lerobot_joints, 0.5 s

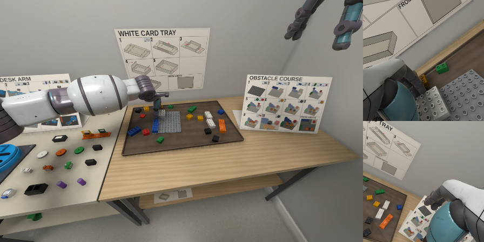R joints 134 63 -55 118 -94 106 -129, 600 -296 468, 0 0 -100, 100 0 0, 119, tips 21 -14 152, 30 130 154, 6 130 155. L joints 116 44 -91 97 50 -67 68, 862 174 38, 1 0 -100, -100 -9 -1, 62, tips 21 -16 153, 29 -98 155, 5 -98 154. Torso joints 347. Base. Head 2 41. Camera 245 3 504, 75 2 -66, 3 -100 0
{"right_j1.pos": 134.3, "right_j2.pos": 63.3, "right_j3.pos": -54.7, "right_j4.pos": 118.5, "right_j5.pos": -94.4, "right_j6.pos": 105.9, "right_j7.pos": -129.0, "right_grip.pos": 100, "right_thumb_x.pos": 21.3, "right_thumb_y.pos": -13.6, "right_thumb_z.pos": 151.9, "right_index_x.pos": 29.9, "right_index_y.pos": 129.6, "right_index_z.pos": 153.6, "right_middle_x.pos": 5.7, "right_middle_y.pos": 130.3, "right_middle_z.pos": 154.5, "left_j1.pos": 116.1, "left_j2.pos": 43.8, "left_j3.pos": -91.4, "left_j4.pos": 97.2, "left_j5.pos": 50.0, "left_j6.pos": -67.3, "left_j7.pos": 67.6, "left_grip.pos": 52, "left_thumb_x.pos": 20.5, "left_thumb_y.pos": -15.6, "left_thumb_z.pos": 153.1, "left_index_x.pos": 29.3, "left_index_y.pos": -97.8, "left_index_z.pos": 154.9, "left_middle_x.pos": 5.3, "left_middle_y.pos": -98.1, "left_middle_z.pos": 154.4, "t1.pos": 346.6, "forward.pos": 0.0, "left.pos": 0.0, "turn_left.pos": 0.0, "pan.pos": 1.8, "tilt.pos": 41.3}

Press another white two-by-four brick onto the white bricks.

{"right_j1.pos": 134.3, "right_j2.pos": 63.3, "right_j3.pos": -54.7, "right_j4.pos": 118.5, "right_j5.pos": -94.4, "right_j6.pos": 105.9, "right_j7.pos": -128.9, "right_grip.pos": 100, "right_thumb_x.pos": 21.2, "right_thumb_y.pos": -13.5, "right_thumb_z.pos": 151.9, "right_index_x.pos": 30.0, "right_index_y.pos": 129.5, "right_index_z.pos": 153.6, "right_middle_x.pos": 5.7, "right_middle_y.pos": 130.2, "right_middle_z.pos": 154.5, "left_j1.pos": 117.0, "left_j2.pos": 44.0, "left_j3.pos": -90.5, "left_j4.pos": 97.6, "left_j5.pos": 51.2, "left_j6.pos": -68.5, "left_j7.pos": 66.8, "left_grip.pos": 63, "left_thumb_x.pos": 21.5, "left_thumb_y.pos": -10.3, "left_thumb_z.pos": 153.2, "left_index_x.pos": 29.3, "left_index_y.pos": -105.7, "left_index_z.pos": 154.9, "left_middle_x.pos": 5.3, "left_middle_y.pos": -105.3, "left_middle_z.pos": 154.4, "t1.pos": 346.7, "forward.pos": 0.0, "left.pos": 0.1, "turn_left.pos": 0.0, "pan.pos": 1.8, "tilt.pos": 41.3}
